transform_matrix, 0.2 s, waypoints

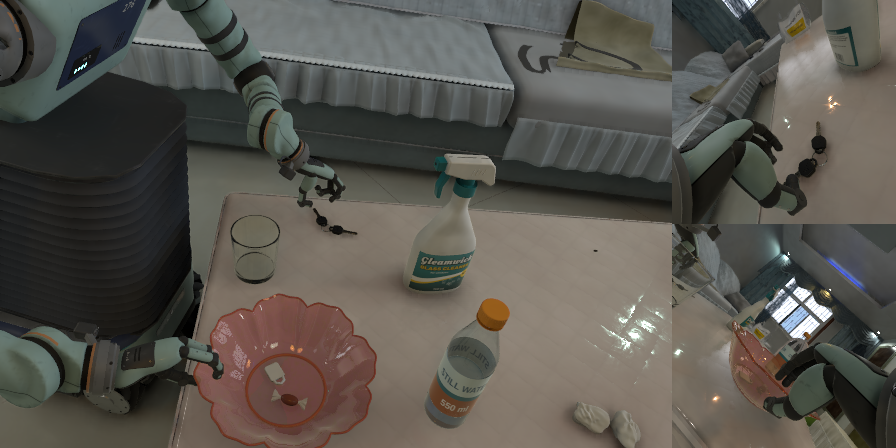R 472 -316 509, 59 26 -76, 70 31 64, 24, tips 13 20 105, 18 57 105, 4 57 105. L 527 125 484, 12 -12 -99, -77 -63 -1, 23, tips 13 -15 90, 14 -64 92, 5 -37 62. Camera 665 -659 1127, -10 75 -65, 97 22 11
right matrix: -0.406 0.699 0.589 0.472 0.914 0.310 0.262 -0.316 0.000 0.645 -0.765 0.509; gripper: 0.024; thumb: 0.013 0.020 0.105; index: 0.018 0.057 0.105; middle: 0.004 0.057 0.105
left matrix: 0.624 -0.773 0.115 0.527 -0.763 -0.635 -0.120 0.125 0.166 -0.013 -0.986 0.484; gripper: 0.023; thumb: 0.013 -0.015 0.090; index: 0.014 -0.064 0.092; middle: 0.005 -0.037 0.062

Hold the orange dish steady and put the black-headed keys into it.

right matrix: -0.407 0.699 0.588 0.474 0.914 0.308 0.266 -0.316 0.005 0.646 -0.764 0.506; gripper: 0.011; thumb: 0.013 0.026 0.105; index: 0.018 0.049 0.105; middle: 0.004 0.049 0.105
left matrix: 0.628 -0.777 0.036 0.532 -0.777 -0.629 -0.007 0.119 0.029 -0.024 -0.999 0.463; index: 0.013 -0.064 0.091; middle: 0.005 -0.037 0.063
